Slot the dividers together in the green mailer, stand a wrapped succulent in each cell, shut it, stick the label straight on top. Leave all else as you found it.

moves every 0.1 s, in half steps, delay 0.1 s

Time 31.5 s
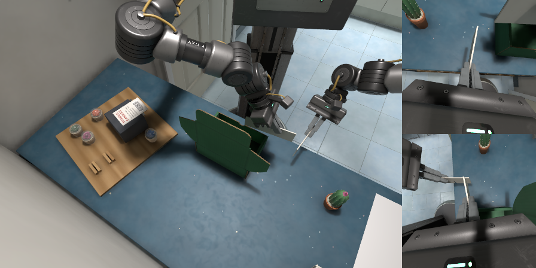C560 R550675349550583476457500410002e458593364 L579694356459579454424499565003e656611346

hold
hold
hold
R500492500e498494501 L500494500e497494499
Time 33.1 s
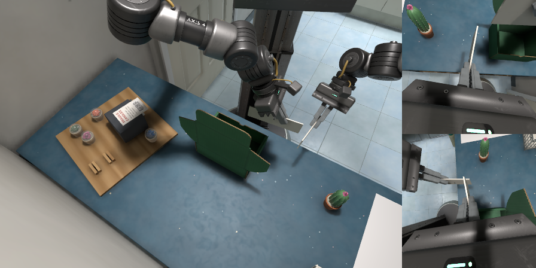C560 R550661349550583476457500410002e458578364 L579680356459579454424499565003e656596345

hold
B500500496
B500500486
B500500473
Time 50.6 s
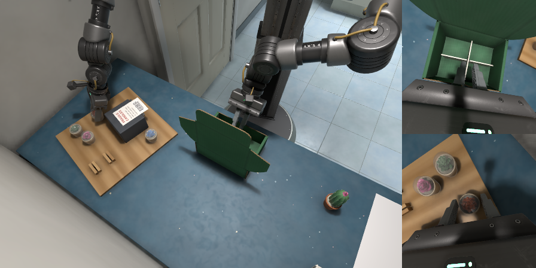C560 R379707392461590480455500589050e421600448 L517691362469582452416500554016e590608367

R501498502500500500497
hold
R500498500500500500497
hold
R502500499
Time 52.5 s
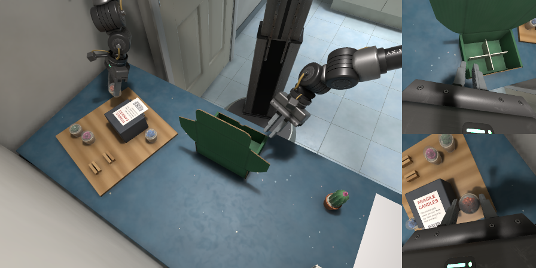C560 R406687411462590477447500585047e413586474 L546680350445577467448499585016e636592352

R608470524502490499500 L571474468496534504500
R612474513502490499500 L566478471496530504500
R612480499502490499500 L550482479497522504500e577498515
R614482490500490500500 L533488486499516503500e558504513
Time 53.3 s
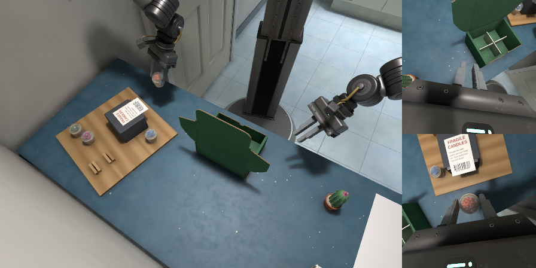C560 R451679408467590471435501576047e423585438 L561675343436574480470500595016e660589356

R598500437501490502500e608470329
R596502433501490502500e610480359
R592502429500490500500e601488398
R587510429502492499500e593496417
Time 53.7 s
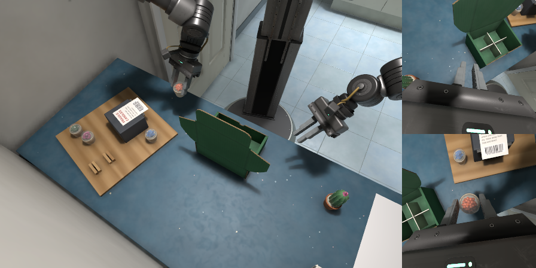C560 R471680395468590469430499571047e445581409 L562675343436574480470500595016e659589356

R584508422499490498500e589486428
R581510416499490498500e584490444
R578510416500490500500
R579510413500490500500
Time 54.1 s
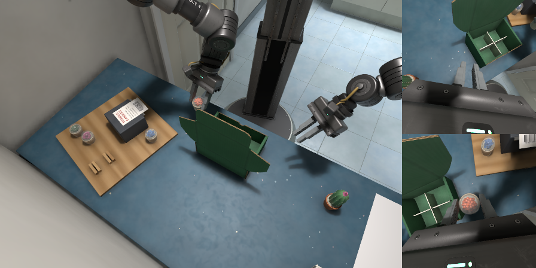C560 R488682378471590468425499567047e462580396 L561675343436574479470500595016e659589356

R576510412500490500500
R574512411499490498500
R570512413499490498500
R569512411497488499500
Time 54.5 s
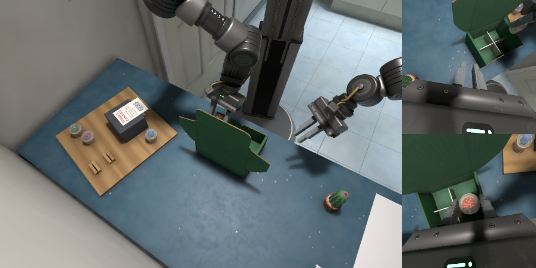C560 R504684360473590466421499561047e476583390 L561675343436574479470500595016e659589356

R568512414498488501500
R565510420498488501500
R550508439499492498500
R531506460499494498500
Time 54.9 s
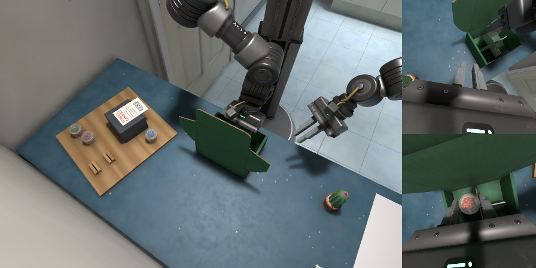C560 R517687344476590464416499555047e489587387 L562675343436574479470500595016e659589356

R512502480
hold
hold
hold
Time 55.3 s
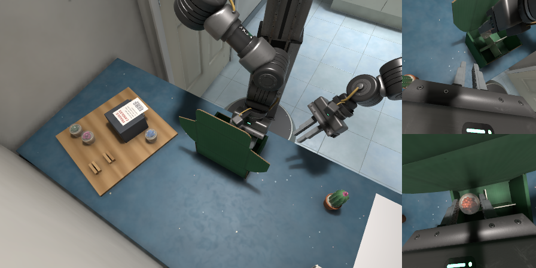C560 R519687341477590463416500554047e491588387 L561675343436574479470500595016e659589356

hold
R499524498
R499550498
R497574499
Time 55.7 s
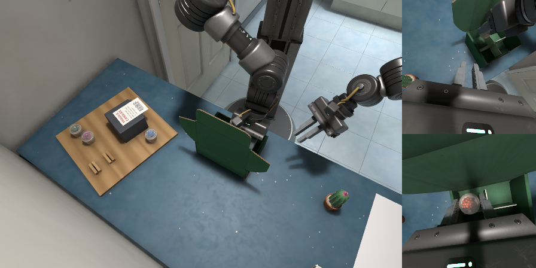C560 R519694341477590464416500554047e492591387 L561675343436574479470500595016e659589356

R496578497498500501500
R499566498
R500546500
R500530500e502532508
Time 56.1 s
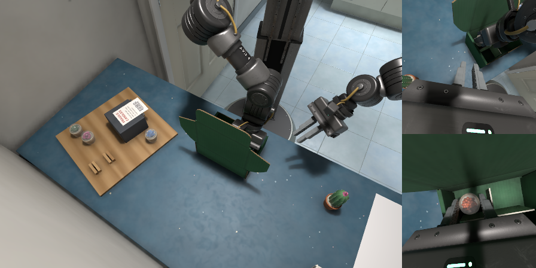C560 R518706340476590463416500554047e495602389 L561675343436574479470500595016e659589356

R501524502500500500510e496528509
R498514501e498520505
R498506501
hold
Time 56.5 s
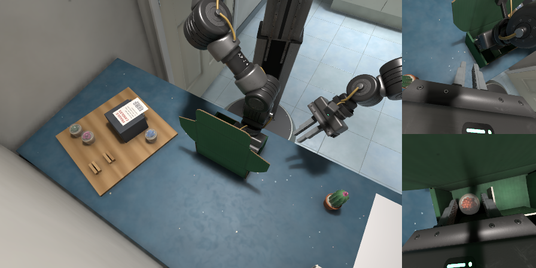C560 R518709340476590463416500554057e494606390 L561675343436574480470500595016e659589356

hold
hold
hold
hold
R500480500 L501500524
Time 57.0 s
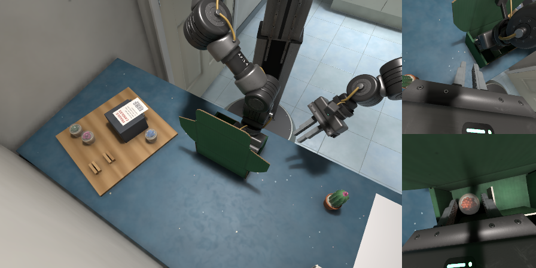C560 R518709341476590463416500554057e494606390 L561675343436574479470500595016e659589356

R501456502 L503500546
R503428501 L506500551
R496414506 L506498542
R472420530500504500500 L504500525
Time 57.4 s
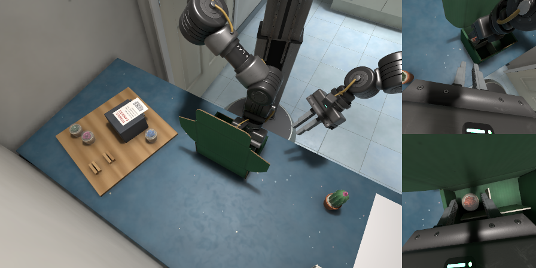C560 R518694342476590463416500554057e490597388 L562674353436574479470500595016e661590356

R448442558501510502500 L500500509
R428460575499514503500e433464514
R421470578498516501500
R415472579501518502500
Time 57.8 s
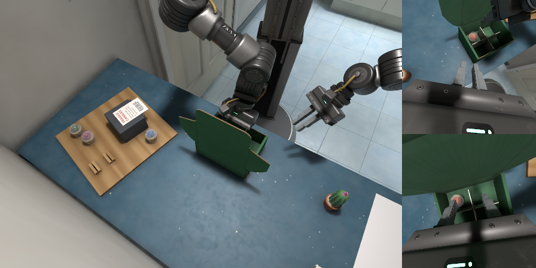C560 R506686354473589464421500561057e476589391 L562675353436574480470500595016e661591356

R410474575501518502500e438456523
R407476569501518502500e441450525
R402474563501520502500
R397476557501520502500
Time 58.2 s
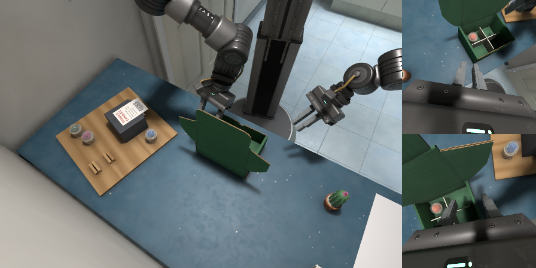C560 R487680368467589468429500570057e462581396 L562674353436574479470500595016e661591356

R392478548499520503500
R390478540499520503500
R390476531499520503500
R391476524501518502500e427474568
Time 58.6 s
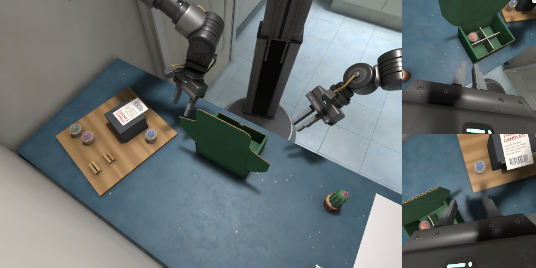C560 R464676376462588472440499580057e445577408 L562675353436574480470500595016e661591356

R388476518501518502500
R386476513499518503500
R385476511499520503500
R385478507499518503500
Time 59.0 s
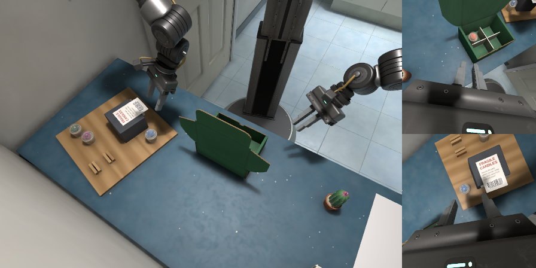C560 R441671379457588477451499587057e432573424 L562675353436574479470500595016e661591356

R388476501498518501500
R389476498498518501500
R388474496499518503500
R390474495499516503500
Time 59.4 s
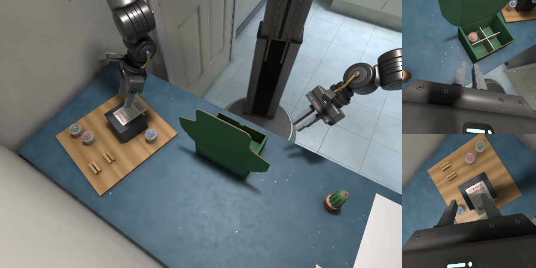C560 R414665379454587483464499593057e424571435 L562675353436574479470500595016e661591356

R387474494499516503500
R387474494499516503500
R389470493497516504500
R391468493496516502500e496510504
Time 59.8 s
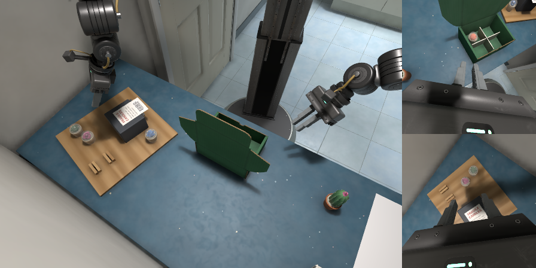C560 R394661378451586487473499596057e422571439 L562675353436574479470500595016e661591356

R393468492498516501500e503512492
R396472494499516503500
R404472492499514503500 L500500500
R425476493499510503500
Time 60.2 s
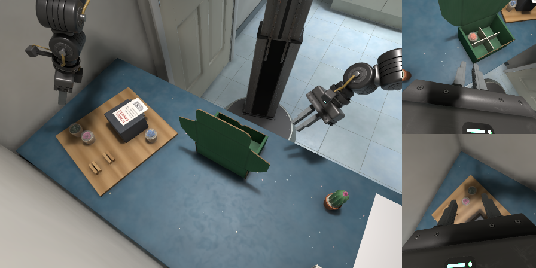C560 R370654376450586493485500599057e424573436 L562675353436574479470500595016e661591356

R453484495499506503500
R479492497
hold
R500498500
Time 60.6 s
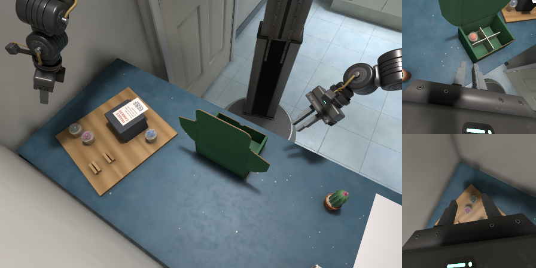C560 R365652376449586493487500599057e426574432 L562675353436574479470500595016e661591356

hold
hold
R500504500 L500504500
R500514500e502512499 L500514500e497510499
R501528502e502528499 L500528500e497524499
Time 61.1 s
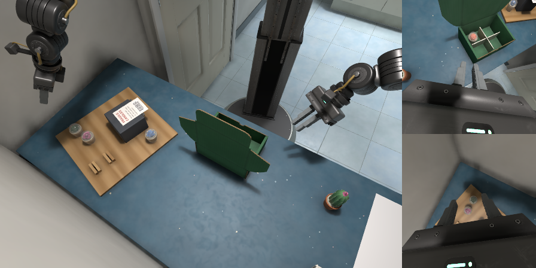C560 R365653375449586493487500599057e426575432 L562675353436574480470500595016e661592356

R500542500e500544500 L500542500e497540499
R501552497e500550500 L500552500e501552502
R500550500e501546497 L500550500e501548502
R501544502e501542497 L503544501e500542500
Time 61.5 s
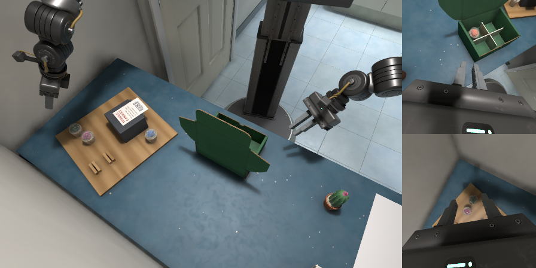C560 R365662375449586493487500599057e426584432 L562685353436574480470500595016e661601356

R501542502e500544500 L503542501e500542500
R502544499e500548500 L501546502e500546500
R500542500e500544500 L500542500e500544500
R500544500e500542500 L499544498e500544500
